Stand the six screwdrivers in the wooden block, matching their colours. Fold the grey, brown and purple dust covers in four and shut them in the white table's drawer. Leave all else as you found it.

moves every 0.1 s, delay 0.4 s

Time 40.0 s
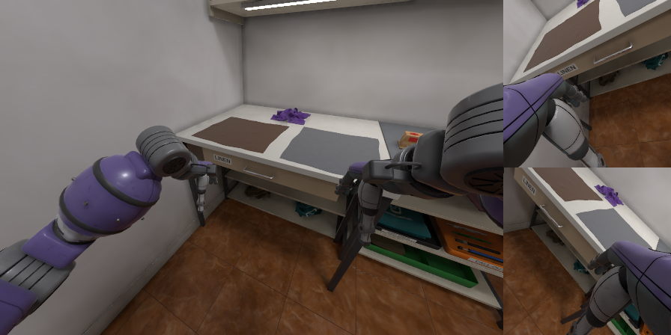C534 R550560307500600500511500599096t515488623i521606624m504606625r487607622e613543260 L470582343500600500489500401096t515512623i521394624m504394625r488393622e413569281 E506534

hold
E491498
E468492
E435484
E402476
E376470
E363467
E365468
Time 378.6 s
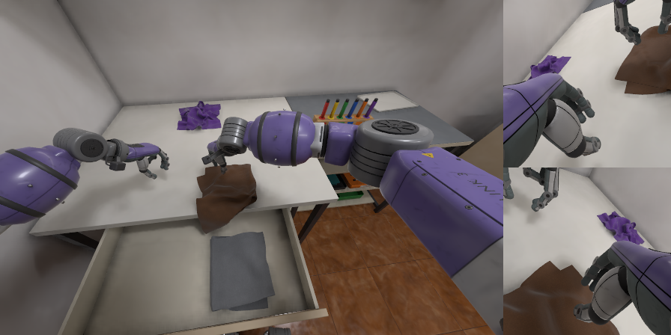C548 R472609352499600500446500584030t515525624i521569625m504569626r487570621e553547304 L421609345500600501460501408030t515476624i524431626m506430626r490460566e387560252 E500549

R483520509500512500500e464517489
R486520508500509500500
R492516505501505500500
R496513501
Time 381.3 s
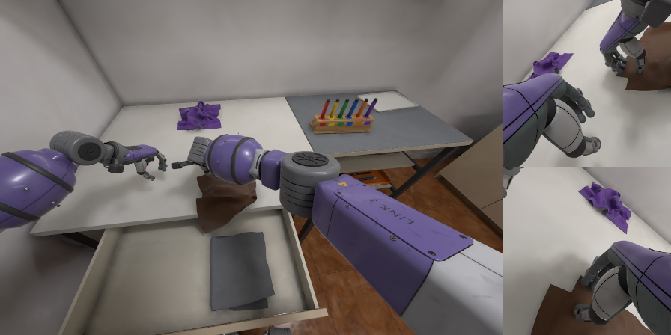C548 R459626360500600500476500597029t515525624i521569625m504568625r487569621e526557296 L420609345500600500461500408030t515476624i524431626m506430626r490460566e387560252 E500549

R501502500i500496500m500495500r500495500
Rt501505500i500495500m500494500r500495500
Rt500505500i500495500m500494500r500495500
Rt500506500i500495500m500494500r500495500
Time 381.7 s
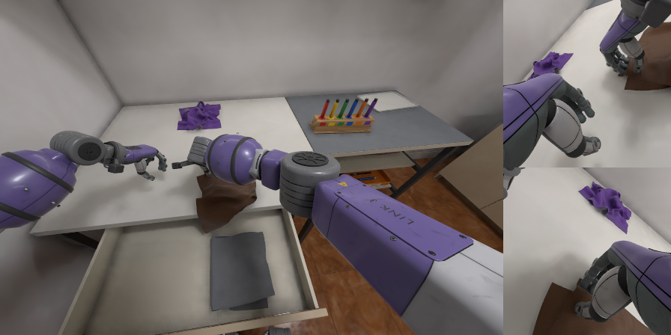C548 R459626360500600500476500597018t514529625i521563625m504561626r487562622e526557296 L420609345500600500461500408030t515476624i524431626m506430626r490460566e387560252 E500549

R500503501t500506500i500495500m500494500r500495500
Rt500507499i500495500m500494499r500495500
Rt500504499i500495500m500494499r500495500
R501503500t501503499i500495500m500494499r500495500
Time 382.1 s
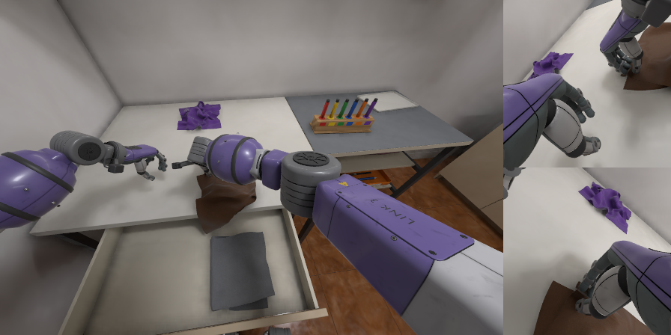C548 R459625360500600500476500597008t515533625i521557625m504555626r487556622e527557296 L420609345500600500461500408030t515476624i524431626m506430626r490460566e387560252 E500549

R501502500i500495499r500496500
Rt501511497i499495498m501497498r500497500
R500503500t503530488i498486493m501493495
Rt506544477i498478488m502488493
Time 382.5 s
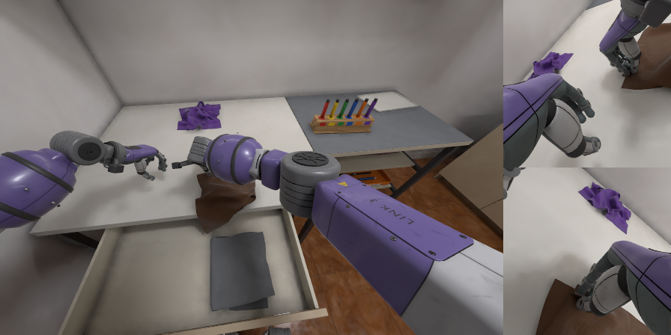C548 R459625360500600500476500597002t514534625i521552626m503550626r487550622e526557296 L420609345500600500461500408030t515476624i524431626m506430626r490460566e387560252 E500549

Rt508546472i499474485m502486492
R501503500
Ri499473485
R500503499
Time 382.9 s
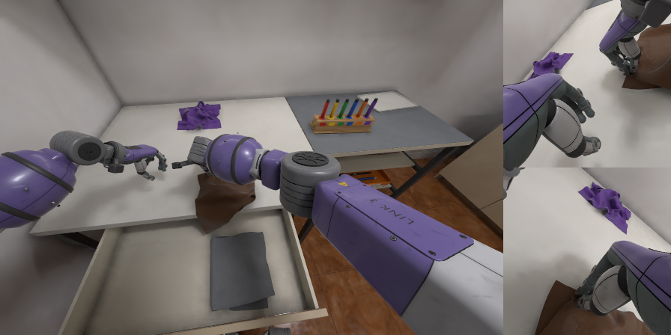C548 R459625360500600500476500597000t513538624i517551625m503549625r487547622e526557296 L420609345500600500461500408030t515476624i524431626m506430626r490460566e387560252 E500549

Ri497473485
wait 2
R502492500
R504483500500499500500
R507479501500497500500
R509480501500496500500
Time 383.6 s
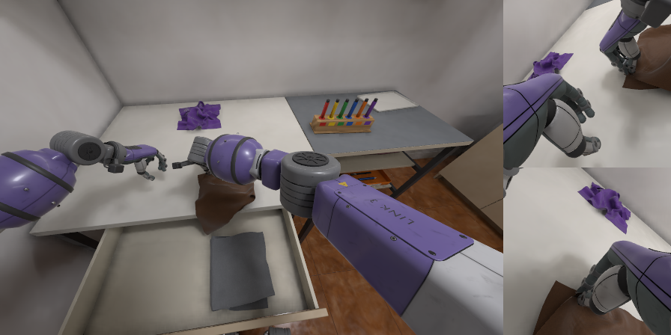C548 R459626360500600500476500597000t515540624i521551625m503548625r487547622e526557296 L420609345500600500461500408030t515476624i524431626m506430626r490460566e387560252 E500549

R510479502500495500500
R509481502500495500500
R506488501
R502496501
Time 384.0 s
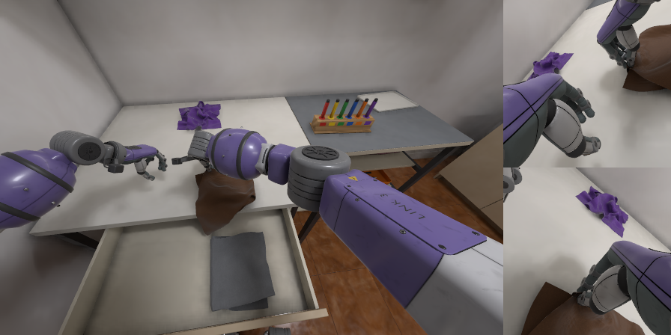C548 R461619360500600500474500596000t516540624i521551626m503548625r487547622e533554299 L420609345500600500461500408030t515476624i524431626m506430626r490460566e387560252 E500549

R500500500
hold
hold
R507495501500498500500 L506500502
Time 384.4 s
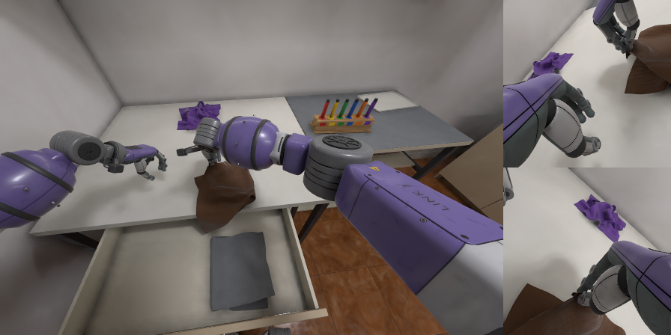C548 R464612361500600500469500595000t515540624i521551626m503548625r487547622e538552301 L420609345500600500461500408030t515476624i524431626m506430626r490460566e387560252 E500549

R514490503500495500500 L514501503500499500500
R521485504499494500500e526489506 L521501504
R525481504499493501500e530487506 L524502505500499500500
R526479505500492501500 L526502506
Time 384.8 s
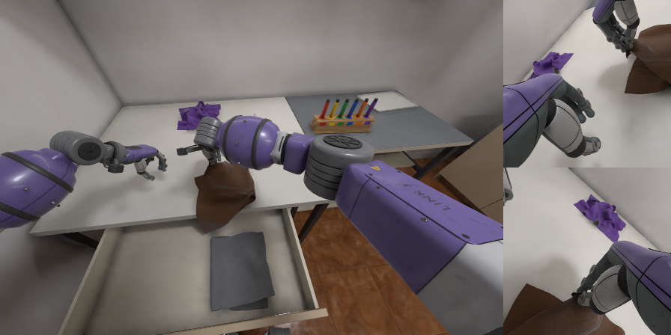C548 R466611361500600500467500595000t515540624i521551626m503548625r487547622e540552302 L421609345500600500461500408030t515476624i524431626m506430626r490460566e388561253 E500549

R527480505500491500500 L526502506500499500500
R528483504499491500500 L526503505
R529484504500491500500 L526505505500499500500
R530488504500491500500 L525508504
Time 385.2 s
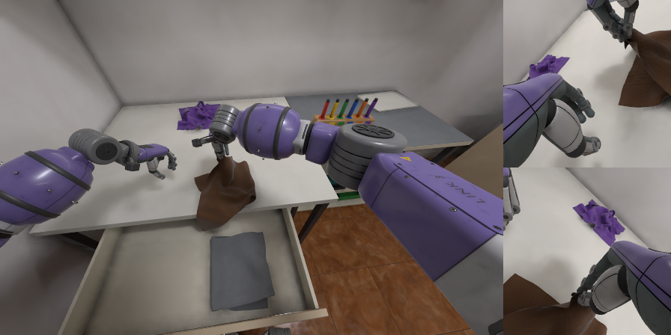C548 R476603363500600500458500591000t515540624i521551625m503548625r487547622e552547304 L431610347500600500462500407030t515476624i524431626m506430626r490460566e392565257 E500549

R532492504499491500500 L524511503
R533494504499490500500e527494495 L523513503
R532494504500490500500e525494494 L521514503
R529494504500492500500e521496494 L517516502
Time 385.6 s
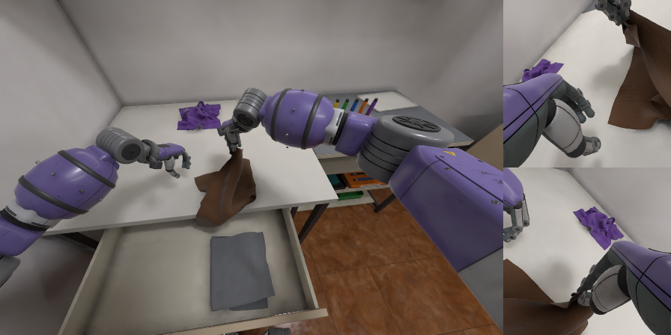C548 R488597364500600500446500584000t515540624i521550625m503548625r487547622e565544303 L442612349500600500464500407030t515476624i524431626m506430626r490460566e397570262 E500549

R523496503500494500500e516498495 L510515501
R518497503500495500500e512498496 L505514500
R512497502500496500500 L502510500
R507498501 L500505500
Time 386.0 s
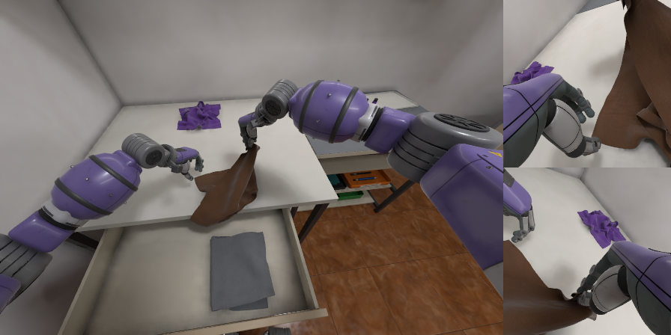C548 R502594366500600500435500576000t515540624i521550625m503548625r487547622e576542300 L451618351500600500464500407030t515476624i524431626m506430626r490460566e403574264 E500549

hold
hold
hold
hold
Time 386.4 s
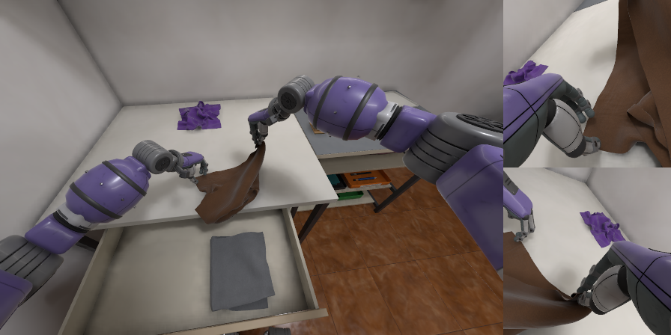C548 R508593367500600500430500572000t515540624i522550625m503548625r487547622e579541299 L453622350500600500464500407030t515476624i524431626m506430626r490460566e405576264 E500549

R500500500500499500500
hold
hold
hold
L501504499
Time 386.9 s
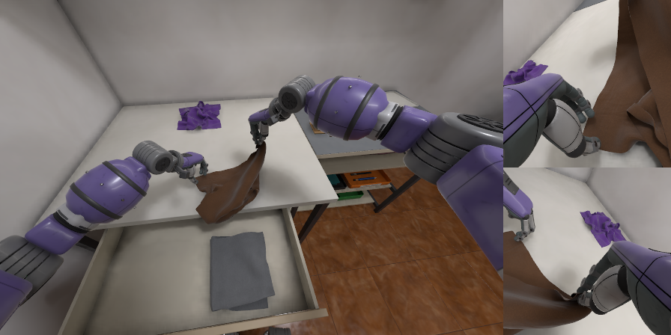C548 R508593367500600500430500571000t515540624i522550625m503548625r487547622e579541299 L453622351500600500464500407030t515476624i524431626m506430626r490460566e405576264 E500549

L502506499
L503507499
L502506499500499500500
L501505498
L501502499
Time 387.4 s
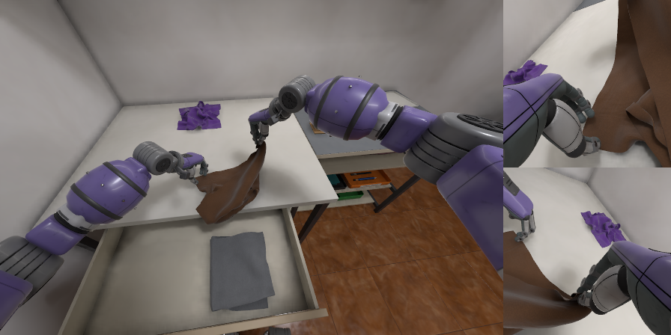C548 R508593367500600500430500571000t515540624i522550625m503548625r487547622e579542299 L453624350500600500464500407030t515476624i524431626m506430626r490460566e405577264 E500549

hold
hold
hold
L500501500
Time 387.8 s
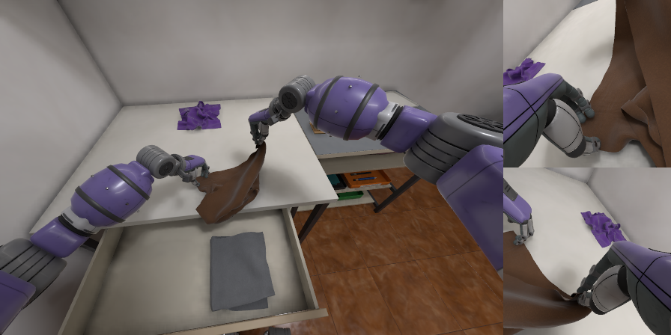C548 R508593367500600500430500571000t515540624i522550625m503548625r487547622e579542299 L454626350500600500464500407030t515476624i524431626m506430626r490460566e406578263 E500549

L500502500
L500503500m500500499
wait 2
Lt500497500i500503500m500502500
Lt500495500i500505500m500504501
Li500505500
Lt500496500i500505500m500504500
Lt500496500i500505500m500505500
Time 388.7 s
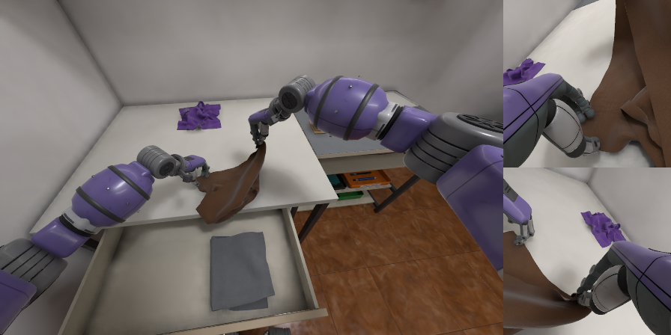C548 R508593367500600500430500571000t515540624i522550625m503548625r487547622e579542299 L454626350500600500464500407030t515476624i524431625m506431625r490460566e406578264 E500549

Lt500496500i500505500m500505500
Lt500496500i500506500m500505500
Lt500496500i500506500m500505500
Lt500496500i500506500m500505500
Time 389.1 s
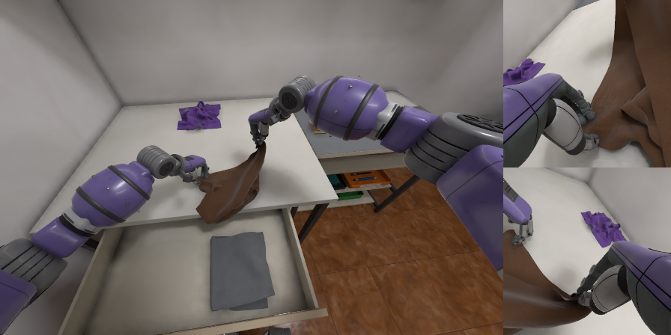C548 R508593367500600500430500571000t515540624i522550625m503548625r487547622e579542299 L454626350500600500464501407019t515471624i524437626m506436625r490460566e406578264 E500549

Lt500496500i500506500m500505500
Lt500495500i500506500m500505500
Lt500495500i500506499m500505500
Lt500495500i500506499m500505500
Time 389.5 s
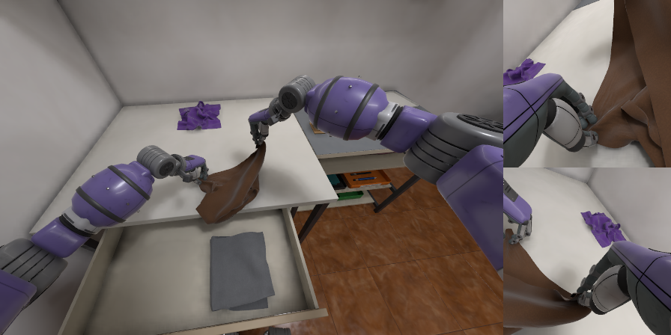C548 R508593367500600500430500571000t515540624i522550625m503548625r487547622e579542299 L454626350500600500464501407008t515466624i524444626m506443625r490460566e406578264 E500549

Lt500494500m500505500
L500504499t500497499i499503499m500504499
L500504499t502479492i496510496m499510495r500500499
Lt504462481i493518491m498518489r500500497
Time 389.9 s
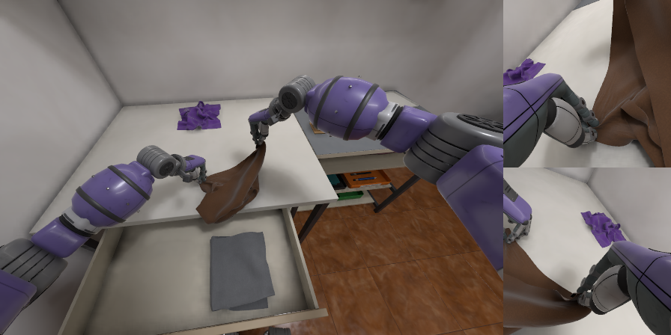C548 R508593367500600500430500571000t515540624i522550625m503548625r487547622e579542299 L454626350500600500464501407000t515463625i525450626m506447626r490460566e406578264 E500549

L499503499t507451470i491523487m497523484
Lr500500497
Lr500500497
Lt506456471m497520486
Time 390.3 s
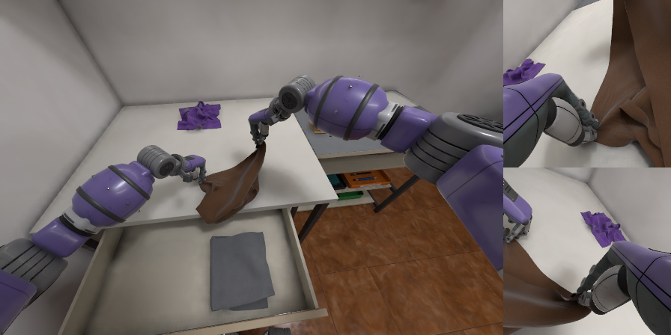C548 R508593367500600500430500571000t515540624i522550625m503548625r487547622e579542299 L454626350500600500464500407000t515462625i524452625m506450626r490460565e406578264 E500549

Lr500500497
Lr500499497
Lt506457472
Lr500499498
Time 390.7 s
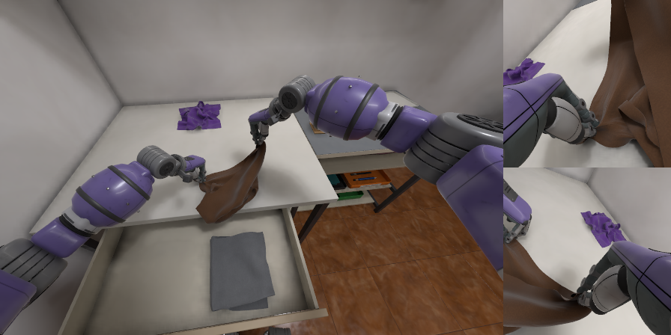C548 R508593367500600500430500571000t515540624i522550625m503548625r487547622e579542299 L454626350500600500464500407000t516457624i525451625m506453624r490460561e406578264 E500549

Lr500499498
hold
R503499500 L500497500r500499499
R508495501501500500500 L499488501r500498499
R515490502503499500500 L496477503500501501500
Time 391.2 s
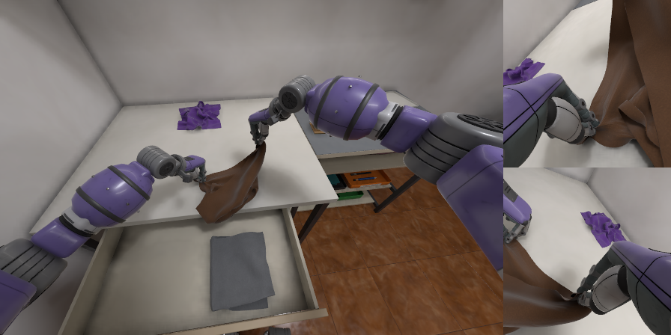C548 R508593367500600500430500571000t515540624i522550625m503548625r487547622e579542299 L454626350500600500464500407000t516457624i525451625m506453624r490458557e406578264 E500549

R520487502503498501500 L493470504501501501500
R522486502503498501500 L491465505
R523485502504498500500 L490464505502500500500
R522485502504498500500 L489465506503500500500
R521482503504499501500 L488464507504500501500
